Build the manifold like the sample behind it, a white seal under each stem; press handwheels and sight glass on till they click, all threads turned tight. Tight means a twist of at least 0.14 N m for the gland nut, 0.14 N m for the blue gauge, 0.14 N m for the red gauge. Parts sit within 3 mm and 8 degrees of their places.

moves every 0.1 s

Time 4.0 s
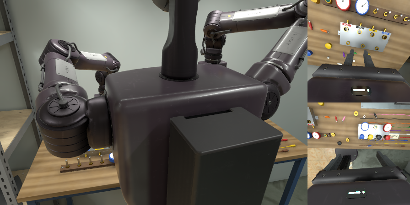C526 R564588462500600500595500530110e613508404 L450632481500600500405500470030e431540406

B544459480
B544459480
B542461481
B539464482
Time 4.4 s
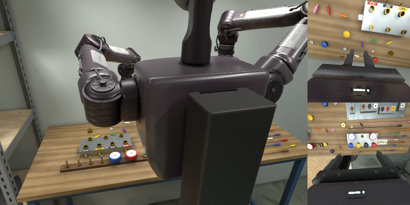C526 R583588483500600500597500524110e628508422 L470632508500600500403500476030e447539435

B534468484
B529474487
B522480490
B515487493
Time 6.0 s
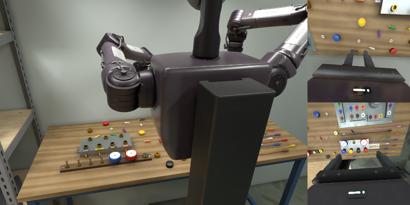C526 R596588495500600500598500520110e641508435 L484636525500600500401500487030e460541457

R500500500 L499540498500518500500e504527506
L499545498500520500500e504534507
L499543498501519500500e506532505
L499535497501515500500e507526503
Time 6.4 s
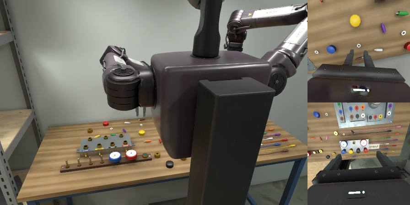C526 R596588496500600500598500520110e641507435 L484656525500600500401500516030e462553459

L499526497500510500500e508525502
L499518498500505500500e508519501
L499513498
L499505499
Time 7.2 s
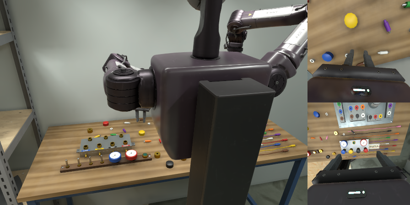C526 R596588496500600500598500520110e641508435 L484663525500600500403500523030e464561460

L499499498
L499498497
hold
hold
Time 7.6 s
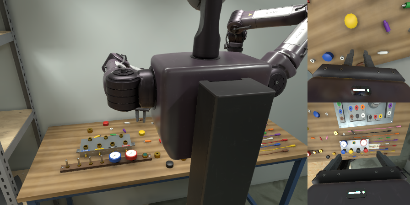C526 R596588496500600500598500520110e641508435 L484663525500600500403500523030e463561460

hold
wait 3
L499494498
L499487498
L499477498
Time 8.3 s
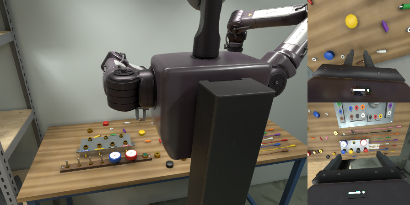C526 R596588496500600500598500520110e641508435 L484659525500600500403500523030e462559459

L499469498
L499468498
L499473498500501500500
L499481498
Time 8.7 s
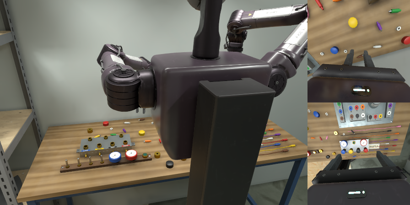C526 R596588496500600500598500520110e641508435 L484647525500600500403500524030e459552458

L499488498
hold
hold
hold
hold
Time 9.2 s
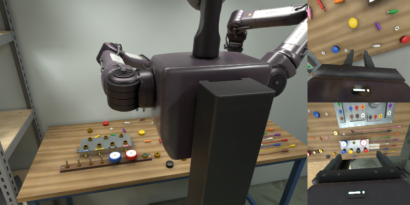C526 R596588496500600500598500520110e641508435 L484645525500600500403500524030e459550458

B500499500
B500492500
L500499498 B500480500
B500467501
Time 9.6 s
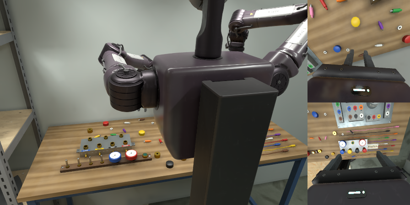C526 R600587497501600500598499520110e644508435 L488645525501600500403501523030e463550459

B500458501
B500454500
B500455500
B500462501
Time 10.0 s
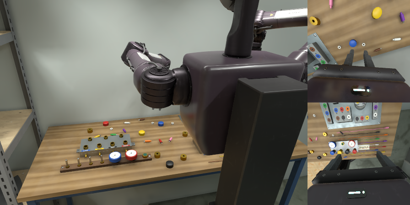C526 R622588501499600500598501520110e663508440 L510645530500600500403500523030e482550463

B500475501
B500490500
hold
hold
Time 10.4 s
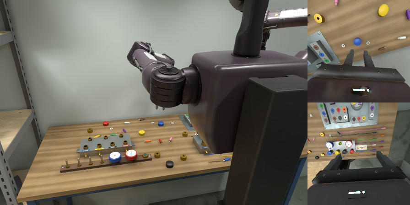C526 R624588502500600500598500520110e670507441 L512645530500600500403500523030e487550464

hold
hold
hold
hold
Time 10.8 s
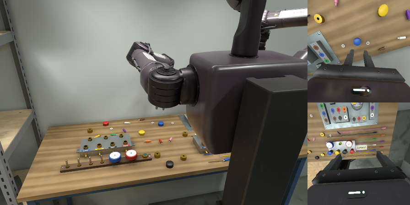C526 R625588502500600500598500520110e670508441 L513645530500600500403500523030e488550464

hold
hold
hold
L498502493
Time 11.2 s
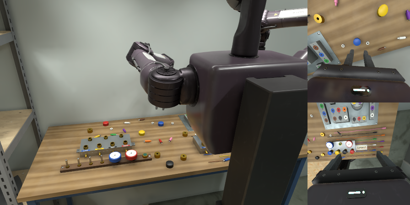C526 R625588502500600500598500520110e670508441 L512645530500600500403500523030e488550464

L498504487500501500500
L495508481500505500500
L491512479500511500500
L489513489500523500500
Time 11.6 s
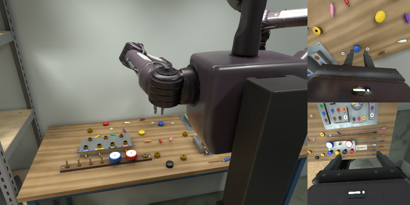C526 R625588502500600500598500520110e670508441 L510650523500600500407500536030e481550461

L488511503500535500500
L487510511500541500500
L488509513500544500500e513509506
L488509513500543500500e512515506
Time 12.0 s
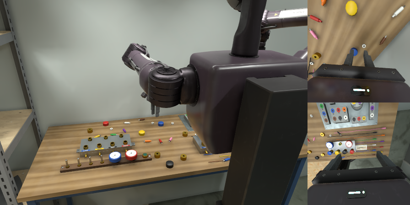C526 R625588502500600500598500520110e670508441 L505654528500600500446500584030e483551462

L488510511500538500500e512519506
L491514507501527500500e510520504
L495518503501516500500e510519504
L497517500500508500500
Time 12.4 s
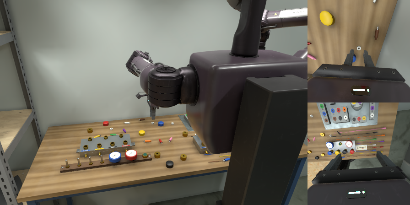C526 R625588502500600500598500520110e670507441 L501662532500600500479500598030e487559464

L499511499
L500504499
hold
L499499498
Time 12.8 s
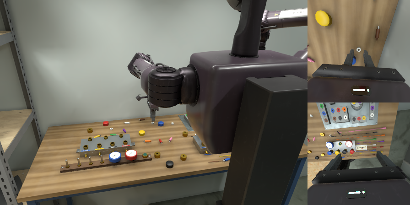C526 R625588502500600500598500520110e670508441 L502664532500600500480500598030e489561464

hold
hold
hold
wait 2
L500506498
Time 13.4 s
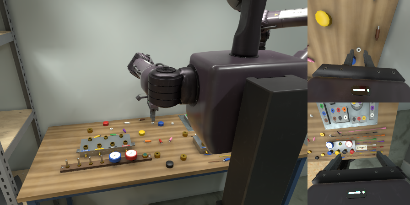C526 R625588502500600500598500520110e670508441 L501664532500600500480500598030e488561464

L500513498
L500515498
L499512498e508517500
L499507498
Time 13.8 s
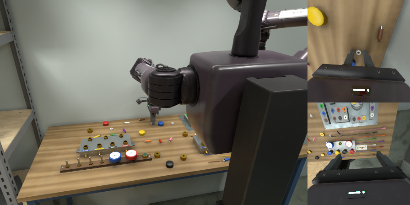C526 R625588502500600500598500520110e670508441 L502670532500600500480500598030e491566465

hold
hold
L499499498500500500479
hold
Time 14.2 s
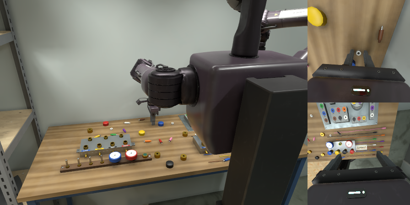C526 R625588502500600500598500520110e670508441 L502670532500600500480500598030e491567464

hold
hold
hold
hold
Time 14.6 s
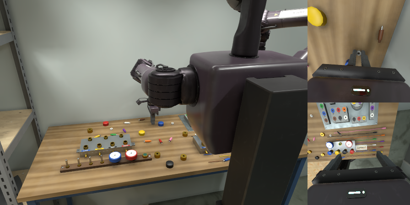C526 R625588502500600500598500520110e670508441 L502670532500600500480500598014e491567465

hold
hold
L499499498501500500495
hold
hold
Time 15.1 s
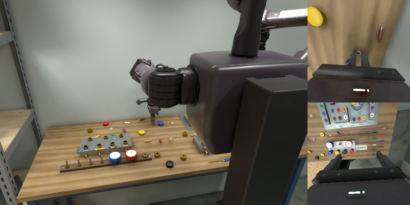C526 R625588502500600500598500520110e670508441 L502670532500600501480499598014e490567464

hold
L500492497
L500484498
L499471498
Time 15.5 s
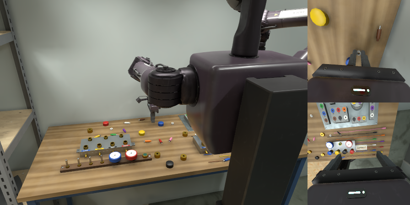C526 R625588502500600500598500520110e670508441 L502666532500600501480499598014e489565464

L498461496
L494456492
L489459484499500499500
L478472471
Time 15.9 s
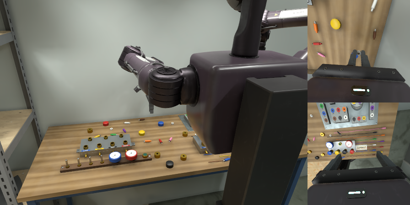C526 R625588502500600500598500520110e670508441 L498648528500600501480499598014e479553461

L469487460e454483473
L465496454
L465499452
L465501452
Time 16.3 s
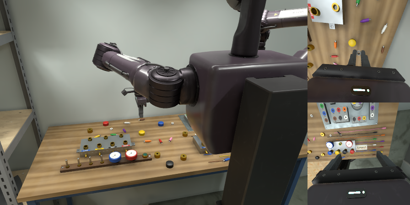C526 R625588502500600500598500520110e670508441 L483646507501600501480500598014e458548446

L465500453
L465500452
L465501452e473500456
L465501453e478500456
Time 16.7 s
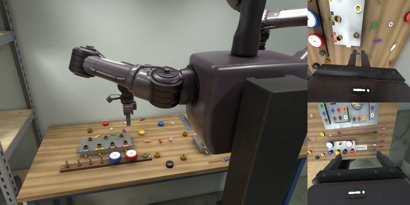C526 R625588502500600500598500520110e670508441 L467647487501600500480500598014e443548426

L465500454
L467501455
L470503459
L478510470
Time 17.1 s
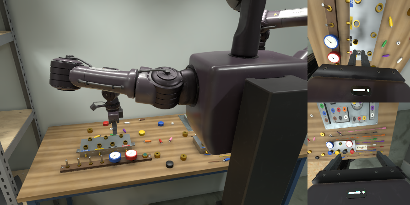C526 R624588502500600500598500520110e670508441 L453648468501600500480500598014e436551403

L487517482
L494516492
L499511497
L501505499
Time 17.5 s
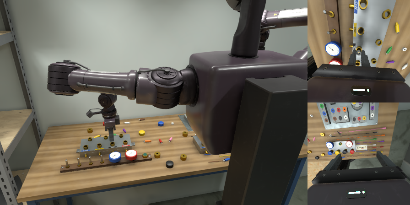C526 R625588502500600500598500520110e669508441 L451654465501600500480500598014e435554400

L501501499
hold
hold
hold
hold
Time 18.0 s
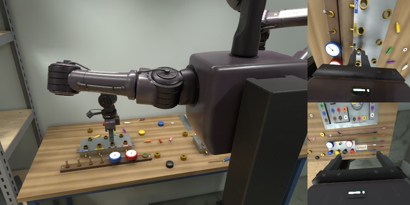C526 R625588502500600500598500520110e670508441 L451655465501600500480500598014e435554400

L501499500
L502499501
hold
hold
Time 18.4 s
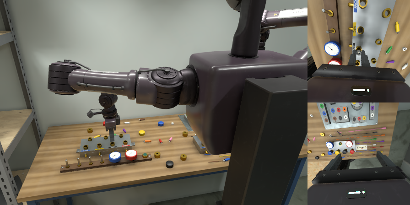C526 R625588502500600500598500520110e670508441 L451655466501600500480500598014e435554400

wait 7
L501500498
hold
hold
hold
hold
hold
hold
L500503500e499504501
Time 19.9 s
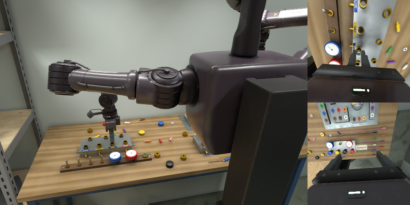C526 R625588502500600500598500520110e670508441 L451655465501600500480500598014e435554400

L500507500e500505504
L500508499e500506505
L500506500
L500506498
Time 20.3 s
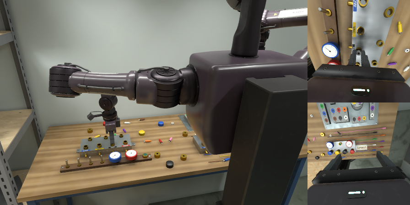C526 R625588502500600500598500520110e670508441 L451658466501600500480500598014e435556401

L501504499
hold
hold
hold
L500499499500500501510
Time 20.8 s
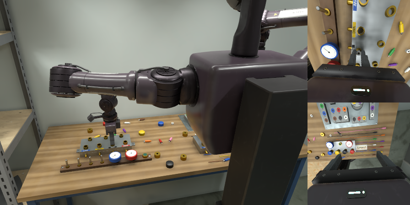C526 R625588502500600500598500520110e670508441 L451659465500600500480500598014e435557401

hold
hold
hold
hold
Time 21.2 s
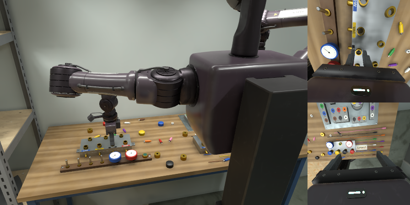C526 R625588502500600500598500520110e670508441 L451659465500600500480500598024e435557401

hold
hold
hold
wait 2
L501493499501500500506
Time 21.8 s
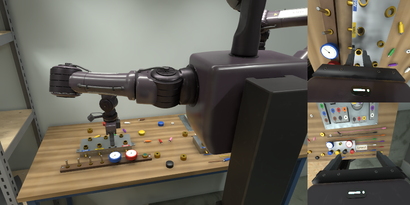C526 R625588502500600500598500520110e670508441 L451659465500600500480500598024e435557401

L502485500
L508475504500500500500
L516469511
L529478522
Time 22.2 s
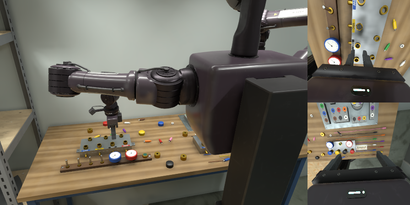C526 R624588502500600500598500520110e670508441 L455650468500600501480499598030e435555401

L540491531
L545498535e514492551
L546501535e519493552
L546502535e524497552
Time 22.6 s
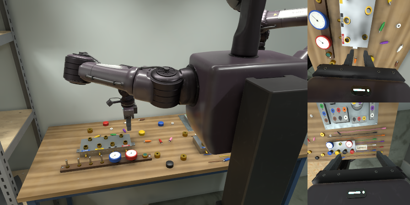C526 R625588502500600500598500520110e669508441 L473648483500600500480500598030e441552422

L546502535e528500550
L546501535e530503546
L546502534e536503545
L545503535
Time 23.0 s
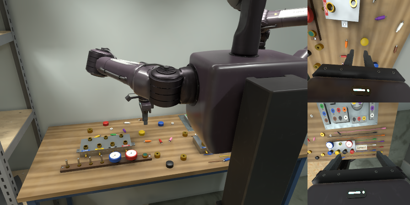C526 R625588502500600500598500520110e670507441 L493649499500600500480500598030e455552443

L545502535
L545501535
L545502534
L545502535
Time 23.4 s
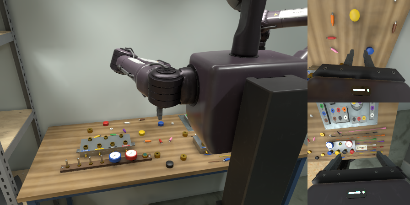C526 R625588502500600500598500520110e670508441 L514650516500600500480500598030e474555458

L544502534
L538506529
L530511523
L518519514
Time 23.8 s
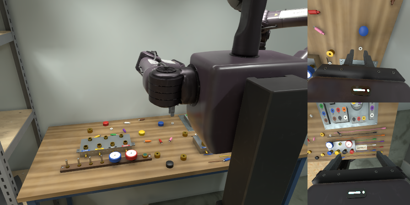C526 R625588502500600500598500520110e670508441 L531654529500600500480500598030e499560467

L506525505
L499522500
L498513499
L499505499
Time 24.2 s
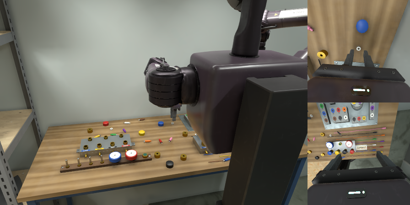C526 R625588502500600500598500520110e670507441 L533663531500600500480500598030e505566467

hold
hold
hold
hold
hold
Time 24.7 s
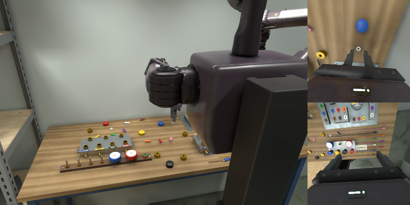C526 R625588502500600500598500520110e670508441 L533663531500600500480500598030e506567467

L498499497
L497499496
hold
hold
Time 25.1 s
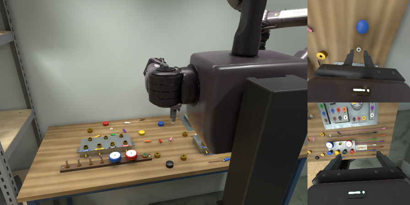C526 R625588502500600500598500520110e670508441 L532663531500600500480500598030e504567467

hold
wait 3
L499507498
L499514498
L499515498
